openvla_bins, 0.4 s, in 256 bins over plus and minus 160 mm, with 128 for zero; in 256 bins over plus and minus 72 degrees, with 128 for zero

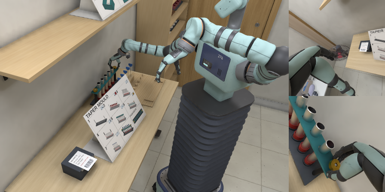R -214 -207 1790, -4 78 62, -100 1 -7, 29, tips 12 18 105, 20 60 105, 4 60 104. L 93 -79 953, -4 79 61, 86 -28 43, 81, tips 13 10 103, 18 -89 104, 3 -90 105. Base. Camera 1067, 5 -79 -61

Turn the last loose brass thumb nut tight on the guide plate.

127 127 127 130 100 107 64 129 133 128 128 126 128 129 126 128 127 128 128 128 128 128 255 128 128 128 128 128 128 128 128 128 128 128 128
